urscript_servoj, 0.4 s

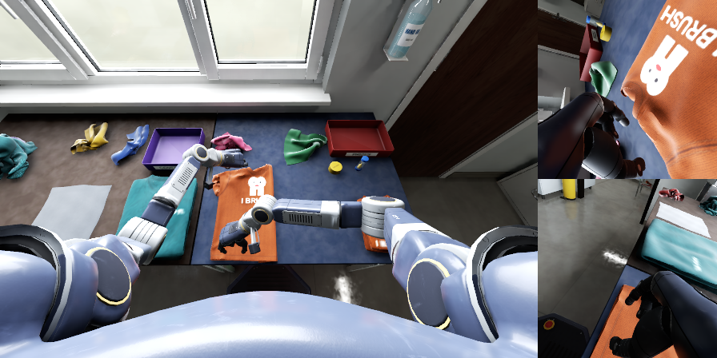R joints 16 37 -103 80 71 -43 -23, 216 125 58, -34 0 -94, 0 100 0, 32, tips 15 14 124, 15 79 126, 6 43 74, -10 41 66, -21 39 60. L joints 34 33 -56 55 68 -49 -105, 584 143 55, 47 4 -88, -7 100 0, 32, tips 15 -14 124, 15 -79 125, 6 -43 74, -10 -40 66, -22 -40 59. Torso joints 692. Base. Head 0 60. Camera 100 1 776, 50 0 -87, 0 -100 0
servoj([0.2726, 0.6505, -1.8054, 1.3950, 1.2453, -0.7573, -0.4049]) # right
rq_move(170) # right
set_thumb([0.015, 0.014, 0.124]) # right
set_index([0.015, 0.079, 0.126]) # right
set_middle([0.006, 0.043, 0.074]) # right
set_ring([-0.010, 0.041, 0.066]) # right
set_little([-0.021, 0.039, 0.060]) # right
servoj([0.5944, 0.5798, -0.9739, 0.9660, 1.1892, -0.8524, -1.8303]) # left
rq_move(170) # left
set_thumb([0.015, -0.014, 0.124]) # left
set_index([0.015, -0.079, 0.125]) # left
set_middle([0.006, -0.043, 0.074]) # left
set_ring([-0.010, -0.040, 0.066]) # left
set_little([-0.022, -0.040, 0.059]) # left
set_torso([0.692])
set_base([0.000, 0.000, 0.0000])
set_head([0.0011, 1.0505])

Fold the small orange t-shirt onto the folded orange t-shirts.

servoj([0.2098, 0.6283, -1.7672, 1.3236, 1.2701, -0.7374, -0.4410]) # right
set_thumb([0.016, 0.014, 0.124]) # right
set_index([0.015, 0.080, 0.126]) # right
servoj([0.6211, 0.5268, -0.9784, 0.9898, 1.1435, -0.8039, -1.8047]) # left
rq_move(169) # left
set_ring([-0.010, -0.040, 0.065]) # left
set_little([-0.021, -0.040, 0.059]) # left
set_base([0.000, 0.000, -0.0001])
